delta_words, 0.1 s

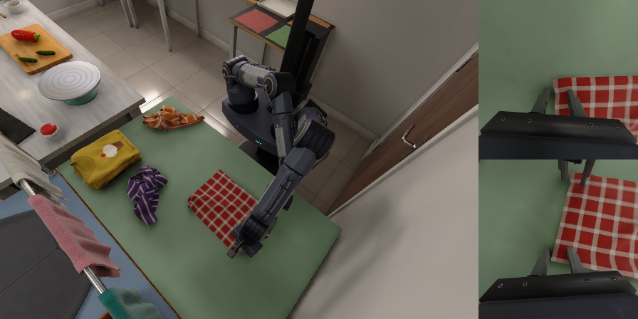R 192 921 295, -20 88 -42, -90 0 43, 35. L 72 924 161, -13 98 -11, -65 0 76, 35. Base. Camera 1747, 6 86 51, 100 -7 0

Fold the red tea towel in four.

R left 5 down 9 close 5 L left 4 down 9 away 1 tipaway 0 close 5 B500500500
